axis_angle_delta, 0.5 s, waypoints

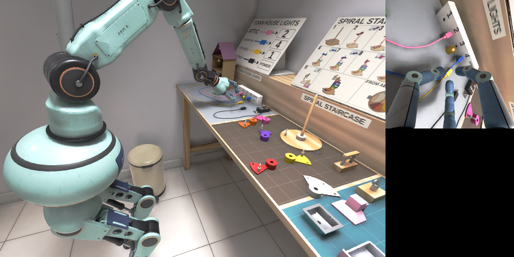R 635 230 52, 82 8 -57, 37 -84 41, 26, tips 0 -21 147, 18 11 147, -19 10 146. Base. Camera 131 -600 391, 27 82 -51, 95 -30 1

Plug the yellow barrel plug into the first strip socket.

position: -1.0 -1.9 -1.0; rotation: -0.04 0.82 0.58 0.9; gripper: 2.6; thumb: 0.0 0.0 0.0; index: 0.0 0.0 0.0; middle: -0.1 0.0 0.0
base: 0.0 0.0 0.0
